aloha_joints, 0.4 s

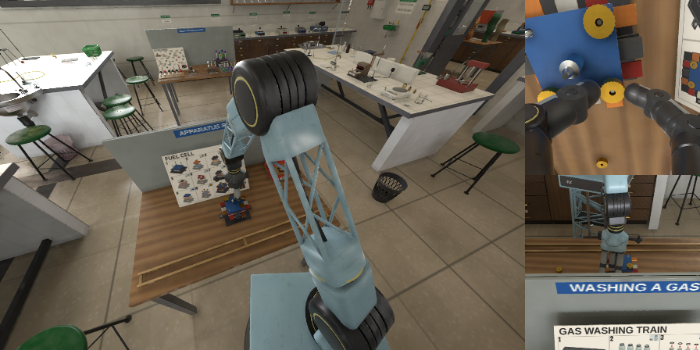R joints -33 34 -4 110 4 36 21, 596 312 893, 0 0 -100, 99 11 0, 23, tips 0 -24 176, 30 105 171, 0 22 178, -30 104 173. Torso joints 492. Camera 20 201 1644, 69 -2 -73, -3 -100 0
[-0.579, 0.601, -0.067, 1.921, 0.067, 0.625, 0.359, 0.15, 0.000, -0.024, 0.176, 0.030, 0.105, 0.171, 0.000, 0.022, 0.178, -0.030, 0.104, 0.173, 0.492]

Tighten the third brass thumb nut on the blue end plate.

[-0.427, 0.601, 0.126, 1.926, -0.125, 0.618, -0.221, 0.18, 0.000, -0.027, 0.176, 0.030, 0.106, 0.171, 0.000, 0.024, 0.178, -0.030, 0.104, 0.173, 0.492]
